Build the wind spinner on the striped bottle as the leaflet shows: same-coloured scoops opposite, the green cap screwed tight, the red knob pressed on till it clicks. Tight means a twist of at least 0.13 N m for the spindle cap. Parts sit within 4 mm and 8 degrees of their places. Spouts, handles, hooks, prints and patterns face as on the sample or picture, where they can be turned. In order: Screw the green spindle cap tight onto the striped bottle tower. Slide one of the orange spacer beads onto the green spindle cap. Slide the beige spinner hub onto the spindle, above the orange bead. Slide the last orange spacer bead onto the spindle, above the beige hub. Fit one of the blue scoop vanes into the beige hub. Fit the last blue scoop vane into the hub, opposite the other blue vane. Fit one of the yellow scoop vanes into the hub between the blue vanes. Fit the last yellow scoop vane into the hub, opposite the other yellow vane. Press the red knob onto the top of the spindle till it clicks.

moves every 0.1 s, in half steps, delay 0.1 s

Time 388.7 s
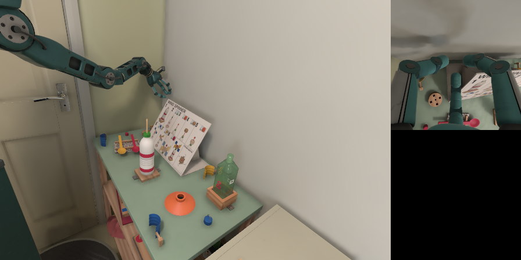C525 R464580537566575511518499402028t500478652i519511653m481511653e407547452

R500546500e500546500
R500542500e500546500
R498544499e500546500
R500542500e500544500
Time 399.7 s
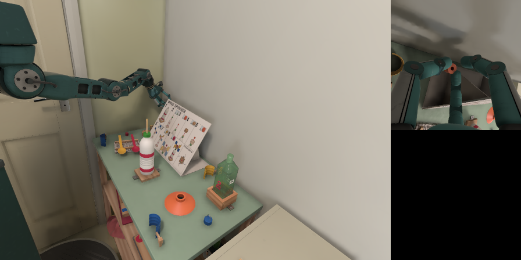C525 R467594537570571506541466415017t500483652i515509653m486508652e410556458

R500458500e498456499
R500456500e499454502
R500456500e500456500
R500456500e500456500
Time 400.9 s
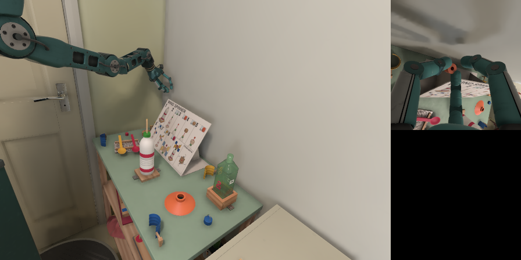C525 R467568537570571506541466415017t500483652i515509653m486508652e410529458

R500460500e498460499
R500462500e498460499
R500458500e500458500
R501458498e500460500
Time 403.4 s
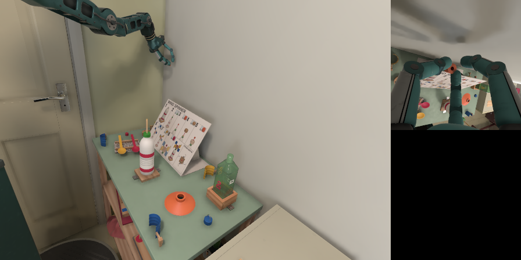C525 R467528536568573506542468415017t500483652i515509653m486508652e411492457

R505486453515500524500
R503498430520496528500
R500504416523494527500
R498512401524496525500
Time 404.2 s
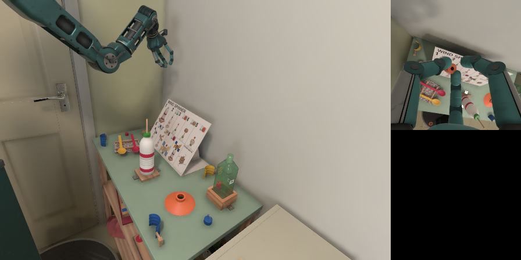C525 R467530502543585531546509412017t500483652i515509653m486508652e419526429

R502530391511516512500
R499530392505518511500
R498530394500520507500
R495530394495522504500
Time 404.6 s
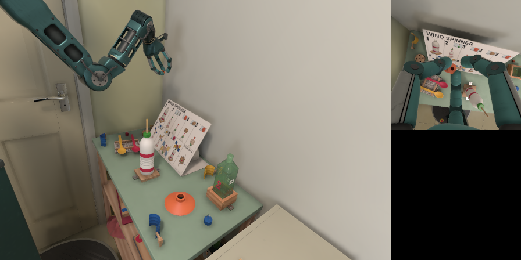C525 R467536479541586531535517408017t500483652i515509653m486508652e416537414

R493532395493526500500
R492532396488528497500
R491532398483530496500
R491532405480532494500
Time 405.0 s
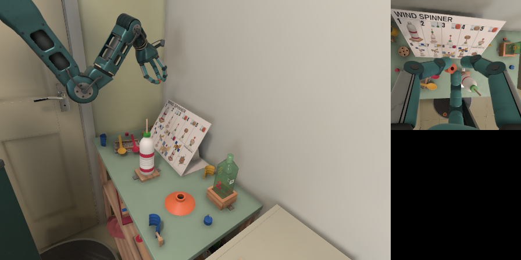C525 R465543457547587517517510402017t500483652i515509653m486508652e408545403

R490532414478532493500
R490532424476530493500
R492530432474528492500
R492530442472528491500
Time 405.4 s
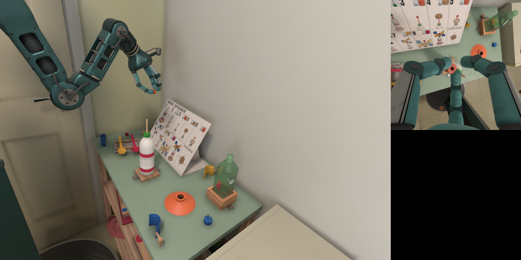C525 R463550438553584489493491401017t500483652i515509653m486508652e400549398

R491530448471526493500
R490532453471526493500
R491532456472524491500
R491540463473520490500
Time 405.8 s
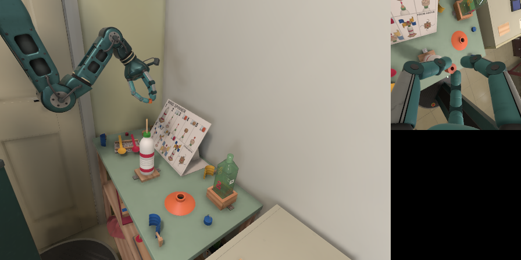C525 R461555429553577466476475406017t500483652i515509653m486508652e394550395

R493550471477514492500
R495552482486508496500
R498546492
R500528500
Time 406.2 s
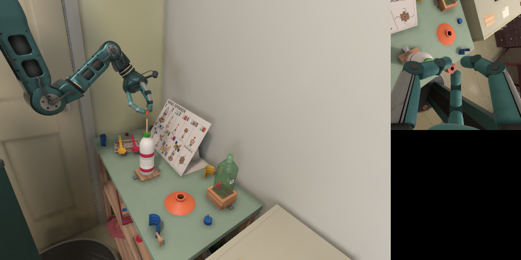C525 R460565424553571454469465412017t500483652i515509653m486508652e388551391

R500512500
hold
R500500500
hold
R500502500
R500506500
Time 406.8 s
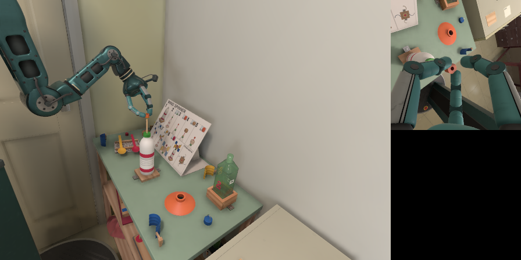C525 R460567424553571454469466411017t500483652i515509653m486508652e388552390

R500508500
R500508500
R500510500
R498510499
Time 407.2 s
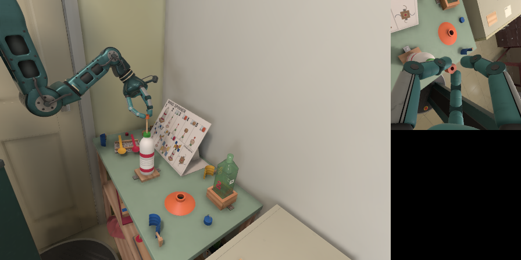C525 R461568424553571454469466411017t500483652i515509653m486508652e387552389

R498510499
R500508500
R500506500
hold
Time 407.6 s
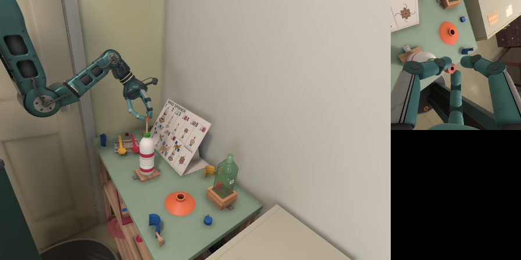C525 R460570424553571454469466411017t500483652i515509653m486508652e387552389

hold
hold
R500512500
R500524500
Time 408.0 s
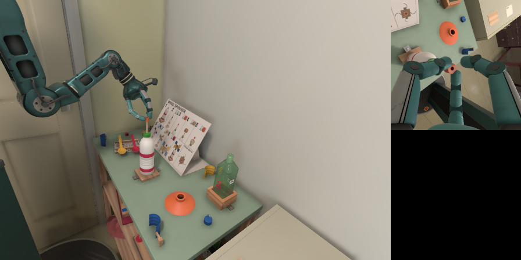C525 R460571424553571454469466411017t500483652i515509653m486508652e386552388

R500536500
R500542500
R498546499502500501500
R500542500
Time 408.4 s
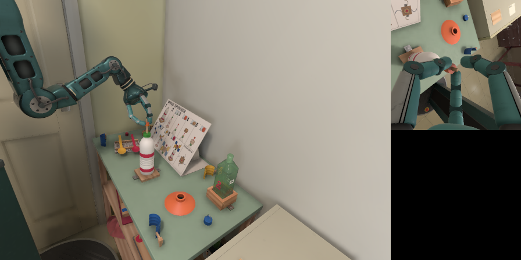C525 R460578424553571454469466411017t500483652i515509653m486508652e385552386

R501532498
R501522498
R498512499
hold
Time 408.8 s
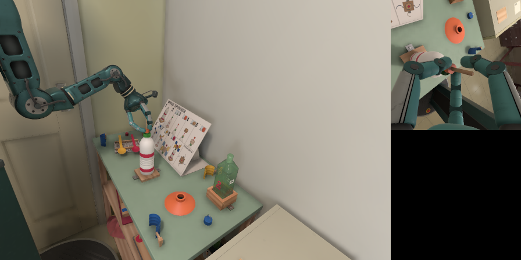C525 R460584424553572454469466411017t500483652i515509653m486508652e384552385

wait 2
Rt500503499m504498498
Rt500501500m501500500
Rt500499500i501501500m499500500
R500498500t500498500i502501500m499501500
R500482500t500498500i503502500m498501500
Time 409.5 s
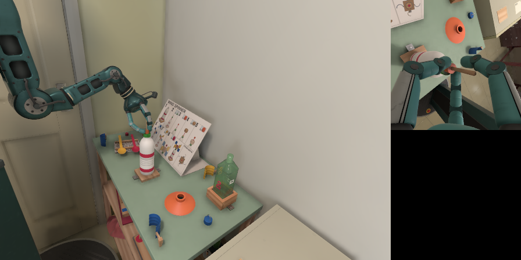C525 R460585424553572454469466411019t500482652i516509653m485509652e384552385

R502460501t500498500i503502500m497501500
R501438503503498502500t500492500i507504500m492504500
R500430507509494504500t500486500i511506500m488507500
R500448514516488508500t500483500i514508500m485509500
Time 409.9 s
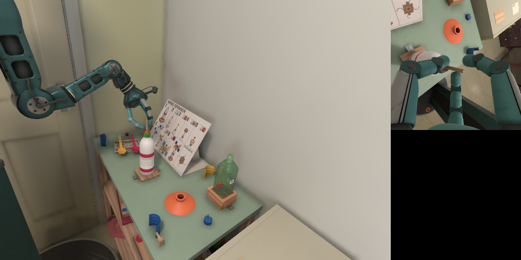C525 R460575425553573456471467410032t500475653i521512653m480512652e386552387

R499474523522480510500t500483500i516509500m484509500
R497490529527476510500t500484500i515509500m485509500
R494494534529476510500t500490500
R492496538529476510500
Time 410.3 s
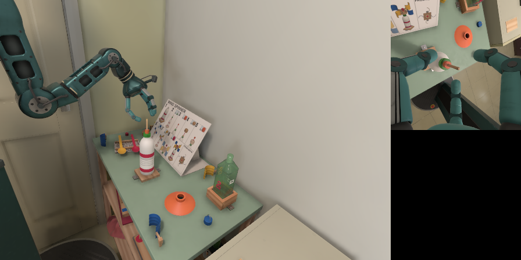C525 R460570430552582477486482403074t500454653i539523653m462522652e386552386

R490496541528474509500
R490498544526472508500
R489500550525472509500
R487504556522470510500
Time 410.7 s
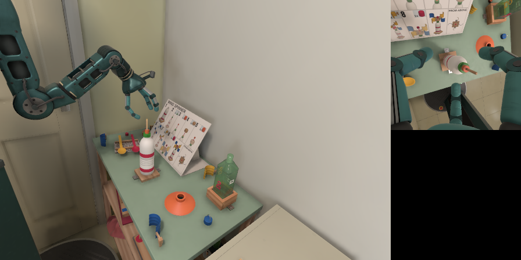C525 R458570440549587503505501400081t500451653i542524653m458524652e386552385

R487508563519468508500
R486514572516466505500
R482520582513464506500
R477522593508464503500
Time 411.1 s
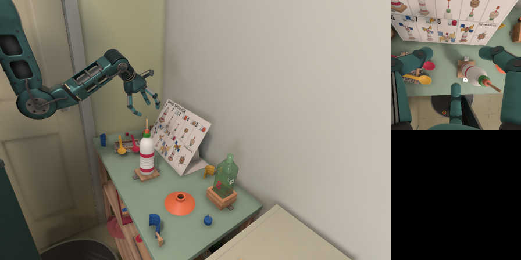C525 R454572454541588525527514405081t500451653i542524653m458524652e389552388

R475520601506464499500
R471518606499468494500
R468518606494472491500
R466518607488478485500
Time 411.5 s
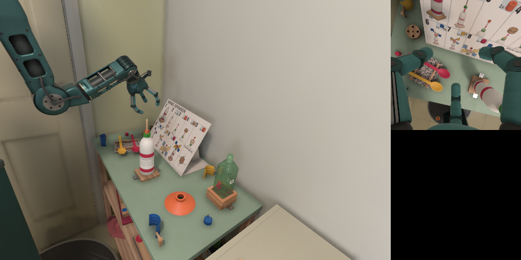C525 R449576476535587535549514414081t500451653i542524653m458524652e395550397

R464518606483482482500
R462518602477486477500
R463516596475488476500
R467514586476492475500
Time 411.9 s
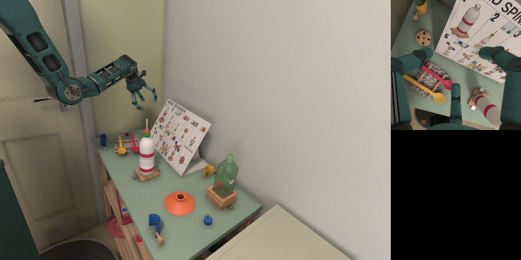C525 R442580497543586527560494420081t500451653i542524653m458524652e397544413

R470512574478496476500
R475508556482498481500
R483504537487498487500
R492502519
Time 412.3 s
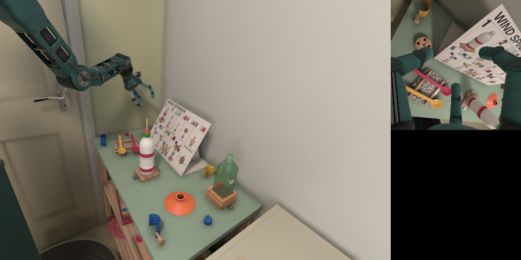C525 R436582511557581515560472425081t500451653i542524653m458524652e395538427

hold
R499500497500500500500
hold
hold
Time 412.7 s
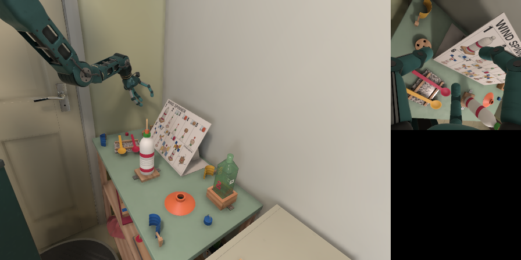C525 R436582512557581514560471425081t500451653i542524653m458524652e394537428

hold
R500506500e500506500
R500518500e500518500
R500532500e500532500
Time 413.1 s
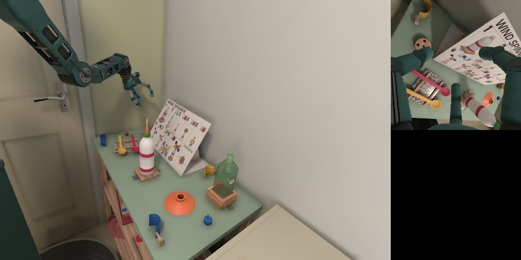C525 R436583512557581514560471425081t500451653i542524653m458524652e394539428

R500542500e500540500
R502552501e500544500
R500554500e500544500
R500550500e500544500
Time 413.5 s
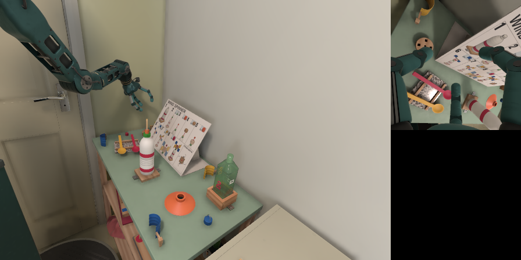C525 R436593512557581514560471425081t500451653i542524653m458524652e394547428

R500544500e500544500
R500542500e500544500
R500542500e500544500
R500542500e500544500
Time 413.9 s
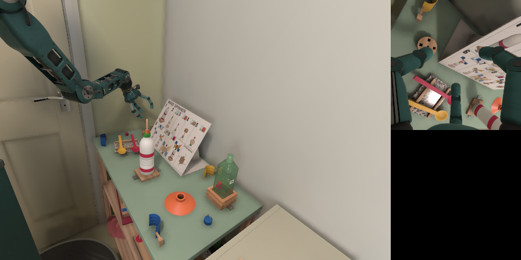C525 R436602512557581514560471425081t500451653i542524653m458524652e394556428

R500542500e500544500
R500544500e500544500
R500544500e500544500
R500542500e500544500
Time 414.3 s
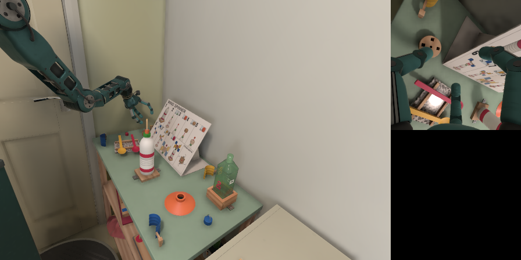C525 R436612512557581514560471425081t500451653i542524653m458524652e394566428

R500542500e500544500
R500540500e500544500
R500534500e500544500
R500522500e500534500
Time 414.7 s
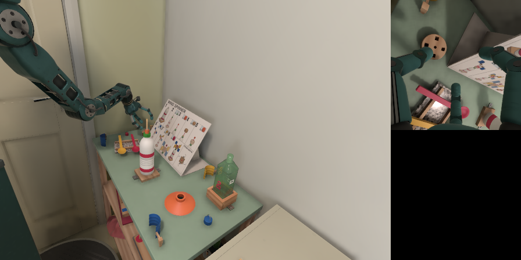C525 R436620512557581514560471425081t500451653i542524653m458524652e394575428

hold
hold
hold
hold
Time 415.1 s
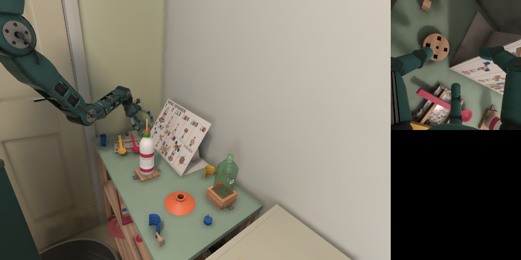C525 R436622512557581514560471425081t500451653i542524653m458524652e394577428

R499502502
R493500510507498504500
R490502522512496508500
R509516534
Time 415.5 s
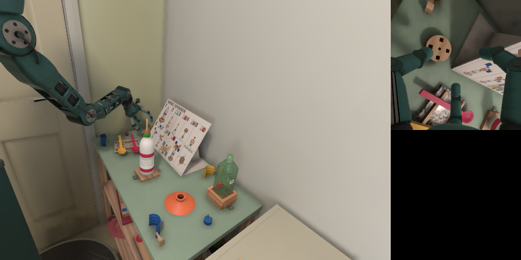C525 R435622515554582519562476425081t500451653i542524653m458524652e395577428

R529532540499502502500
R533548534492504497500
R524558518490502493500
R511554505
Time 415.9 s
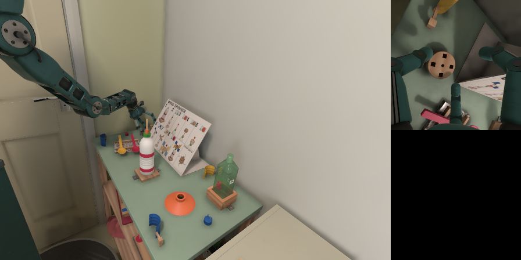C525 R441633521557581514560471425081t500451653i542524653m458524652e398568437

R503540499
R499520497
hold
R500502500
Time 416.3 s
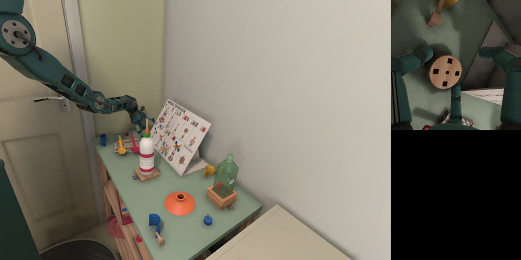C525 R441636521557581514560471425081t500451653i542524653m458524652e399567439

hold
hold
Rt500503500i498499500m502499500
Rt500509500i493496500m507496500
Rt500512500i490494500m510494500
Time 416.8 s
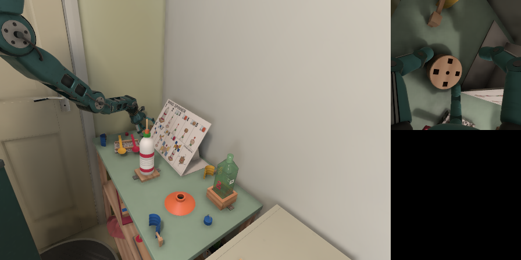C525 R441636521557581514560471425075t500455653i540523653m460523652e399567439

Rt500504499i494496499m506497499
Rt500501500i499499500m499500500
Rt500501500i499499500m501500500
Rt500509498i490494497m510494498
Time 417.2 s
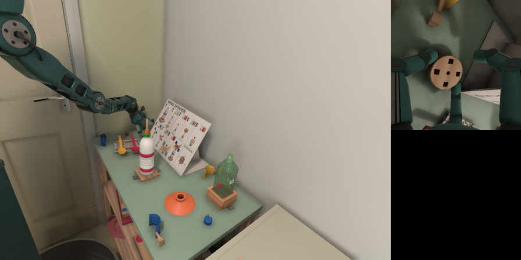C525 R441636521557581514560471425065t500459653i534520653m464521652e399567439

Rt500516496i481489494m519489495
Rt500519494i479488492m524486492
Rm523487492
Rt500515496i497498499m520489494
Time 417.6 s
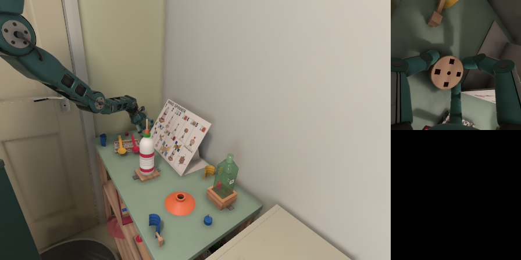C525 R441637521557581514560471425045t500462652i513508645m466520652e399567439

Rt500511497i506503503m515491495
Rt500507499i512507506m509495498
R500492500t500505499i512507504m507496498e500494500
R500482500t500505499i509505503m506497499e500482500
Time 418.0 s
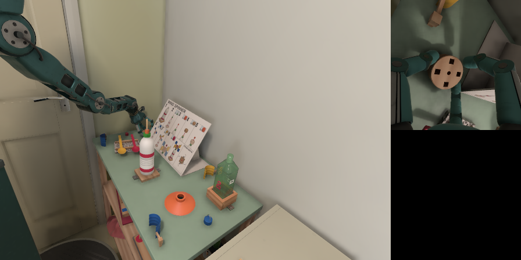C525 R441636521557581514560471425054t500461652i523513650m465520652e399566439

R500468500t500506499i503502501m508496499e500468500
R500458500t500510498i496498499m512493497e500460500
R500446500t500514496i490494496m518490494e499460497
R500448500e498460496
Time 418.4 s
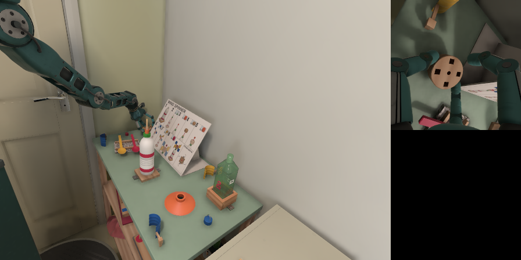C525 R441627521557581514560471425052t500462652i522513649m465520652e399559439

R500454500t500512496i496498498m516491495e498460499
R500460500t500511497i502501501m514492496e500458500
R500458500t500509498i504502502m513493497e500458500
R500458500i504502502m512493497e500456500
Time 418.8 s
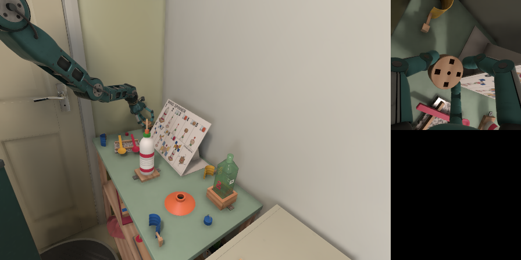C525 R441618521557581514560471425051t500462652i519511649m465520652e399551438

R500456500t500508498i504502501m511494497e500456500
R500456500m510494497e500456500
R500458500t500508498e500456500
R500458500t500509498m511494497e500458500
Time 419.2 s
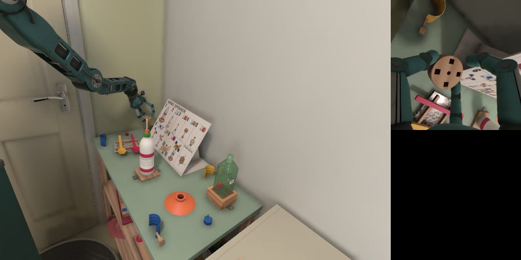C525 R441609521557581514560471425054t500461652i523513650m465520652e399542438

R500456500t500511497i497498499m514492496e500458500
R500456500i496498499m515492496e500458500
R501458498e500458500
R500464500m514492496e499456502
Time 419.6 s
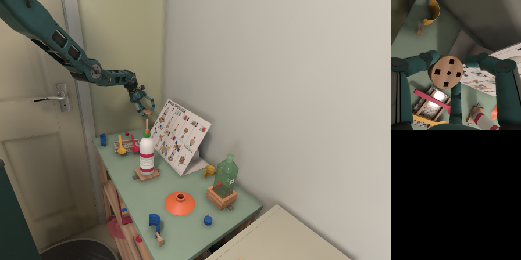C525 R441599521557581514560471425051t500462652i520511649m465520652e399533438

R500472500t500510498i501500500m513493497e501454506
R500484500t500509498i502501501m512494497e499468504
Rt500508498i503502501m511494497
Ri503502501m510495497
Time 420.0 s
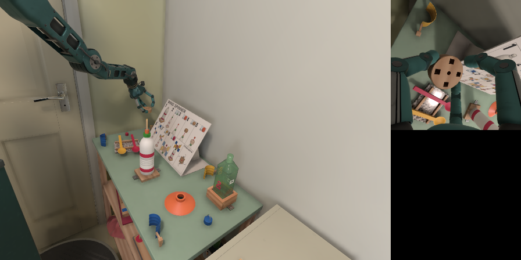C525 R441597521557581514560471425052t500461652i521512649m465520652e399526439

Rm510495498
Ri500500499m512494497
Rt500510498i497498499m514492497
R501486498t500511497i496498499m516492496
R504468493502500504500t500512497i497498499
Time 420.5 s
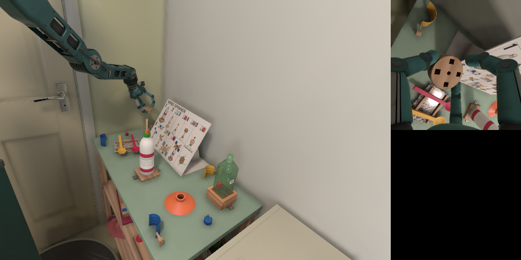C525 R441597521557581514560471425052t500461652i521512649m465520652e399527439

R515454477508498510500t500511497i499499500m514492496
R525450454513494516500t500510498i501501501m513493497
R532450430520492520500t500508498i504502501m511494497
R533450414523492520500i504502501m510495497
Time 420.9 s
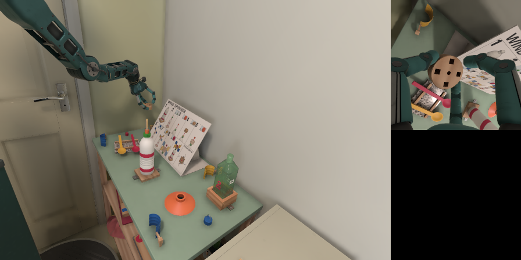C525 R444587515550584521564481426051t500461652i520512649m466520652e401536426

R530452403521494519500t500507499i504502501m509495498
R529456402516498515500t500509498i501500500m511494497
R529460402511500512500t500511497i497498499m514493496
R529464402506502509500
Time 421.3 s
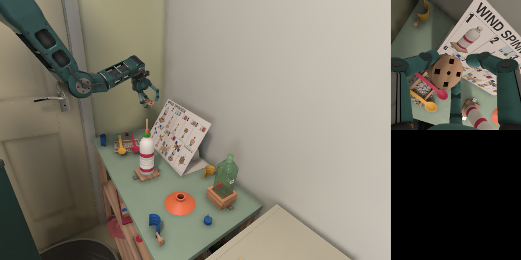C525 R450578495538586535568500426054t500461652i523514650m465520652e402545409

R528464399504506505500
R525464399501508503500
R524466398498510499500t500509498i501500500m513493497
R522466397497512498500m512494497
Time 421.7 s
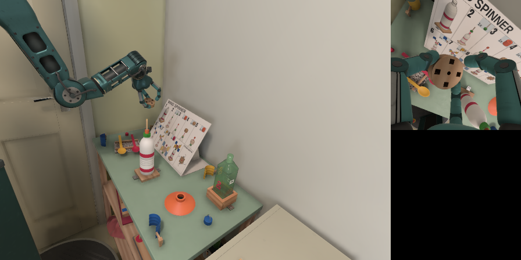C525 R455570475537586536565504424052t500462652i521512649m465520652e400548398

R519468398494516494500t500508498i502501501m511494497
R519468398494518491500i502501501m511494497
R519470398489520488500
R518470399484520487500t500509498i500500499m512494497
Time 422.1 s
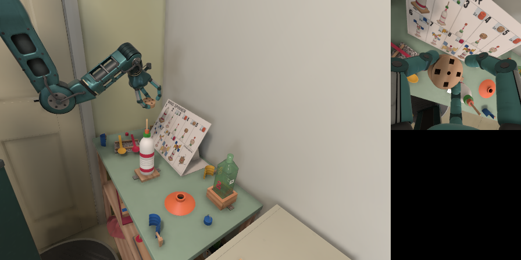C525 R459563453544584530557499418053t500461652i522513650m465520652e396550391

R514470402478520486500m513494497
R514472406472518484500t500510498i499499500m513493497
R512486417470516487500i498499499m514493496
R508514433472512491500t500511497m514493496
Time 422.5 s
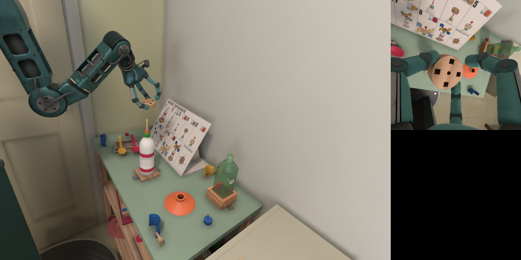C525 R462557433556582511545480413053t500461652i522513649m465520652e395551388

R504534457482510495500i499499500
R500542481t500510498i500500501m513493497
R499532494496502499500
R500518500t500509498i501501501m512494497
